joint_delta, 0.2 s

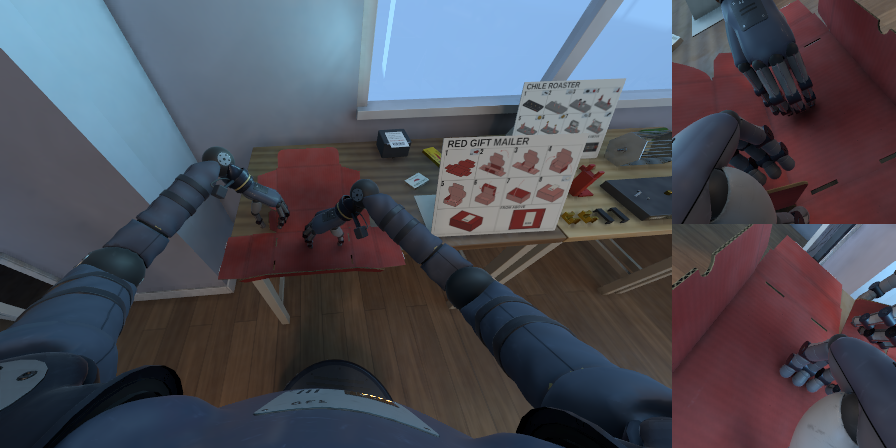R joints 46 6 -52 73 68 -75 -53, 503 73 817, 1 1 -100, -15 99 1, 75, tips 17 2 124, 21 92 125, 4 92 125, -12 93 121, -27 92 108. L joints 46 40 -40 77 87 -88 -52, 526 240 866, -22 4 -98, -21 97 9, 34, tips 15 -23 124, 21 -71 126, 4 -72 125, -12 -72 122, -28 -74 109. Torso joints 699. Base. Head 5 52. Camera 121 4 1404, 62 6 -78, 9 -100 0

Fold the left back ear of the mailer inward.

R501489487473486501503506t501502501i500501500m497515502r500500500l500501499 L504497499489500498494494t500496500i500506500m500505500r500505500l500505500 T499 B500500500
